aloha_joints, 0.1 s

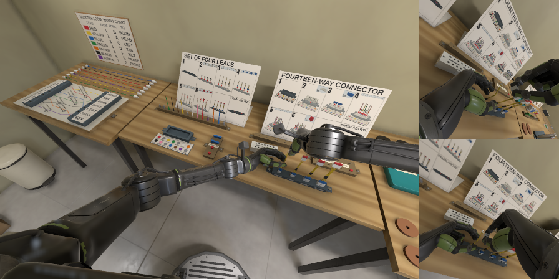R joints 92 57 -110 121 37 -74 101, 490 -247 953, 11 3 -99, 92 -37 9, 0, tips 16 37 124, 16 55 126, 7 45 62, -10 43 56, -22 42 51. L joints 46 2 -80 60 5 5 139, 493 -237 883, -18 -98 -8, -96 15 23, 19, tips 15 -30 124, 24 -64 125, 6 -64 125, -10 -41 62, -21 -39 58. Torso joints 461. Base. Head 6 49. Camera 101 6 1427, 65 7 -75, 10 -99 0
[0.801, 0.028, -1.401, 1.043, 0.089, 0.084, 2.430, 0.20, 0.015, -0.030, 0.124, 0.024, -0.064, 0.125, 0.006, -0.064, 0.125, -0.010, -0.041, 0.062, -0.021, -0.039, 0.058, 1.610, 0.988, -1.912, 2.119, 0.651, -1.292, 1.770, 0.00, 0.016, 0.037, 0.124, 0.016, 0.055, 0.126, 0.007, 0.045, 0.062, -0.010, 0.043, 0.056, -0.022, 0.042, 0.051, 0.461, 0.000, 0.000, 0.000, 0.104, 0.850]

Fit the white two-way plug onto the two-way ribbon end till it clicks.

[0.801, 0.028, -1.401, 1.043, 0.089, 0.084, 2.430, 0.21, 0.015, -0.029, 0.124, 0.024, -0.064, 0.125, 0.006, -0.064, 0.125, -0.010, -0.041, 0.066, -0.021, -0.039, 0.059, 1.610, 0.988, -1.912, 2.119, 0.651, -1.292, 1.770, 0.01, 0.017, 0.046, 0.122, 0.018, 0.046, 0.123, 0.007, 0.045, 0.062, -0.010, 0.042, 0.057, -0.022, 0.042, 0.051, 0.461, 0.000, 0.000, 0.000, 0.104, 0.850]
